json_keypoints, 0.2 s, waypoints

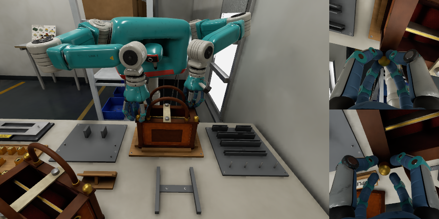R 472 -202 991, 0 0 -100, 99 13 0, 30, tips 0 -22 123, 22 0 123, 0 22 123, -22 0 123. L 462 31 990, -1 0 -100, 63 -78 -1, 12, tips 0 13 122, 12 0 123, 0 -12 122, -13 0 123. Base. Camera 928 -299 1306, -78 34 -53, 39 92 3
{"right": {"points": [472.4, -202.1, 1111.2, 447.7, -205.4, 991.2, 497.2, -199.2, 991.2], "thumb": [0.0, -21.5, 122.7], "index": [21.8, 0.0, 123.0], "middle": [0.0, 21.8, 123.2], "ring": [-22.1, 0.0, 122.9]}, "left": {"points": [463.1, 30.9, 1110.2, 471.7, 18.4, 990.1, 452.0, 43.0, 990.3], "thumb": [0.0, 12.6, 122.5], "index": [12.2, 0.0, 123.0], "middle": [0.0, -12.4, 122.5], "ring": [-12.6, 0.0, 122.7]}, "base": [0.0, 0.0, 0.000]}

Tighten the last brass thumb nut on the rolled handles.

{"right": {"points": [471.8, -202.1, 1111.5, 447.2, -205.4, 991.5, 496.8, -199.1, 991.6], "thumb": [0.0, -22.4, 122.2], "index": [21.7, 0.0, 123.0], "middle": [0.0, 21.9, 123.1], "ring": [-21.9, 0.0, 122.7]}, "left": {"points": [462.9, 30.7, 1111.8, 466.6, 22.1, 991.7, 456.2, 39.2, 991.8], "thumb": [0.0, -15.4, 99.9], "index": [-26.9, 0.0, 87.0], "middle": [0.0, 24.6, 88.5], "ring": [24.8, 0.0, 87.3]}, "base": [-0.2, 0.0, 0.000]}
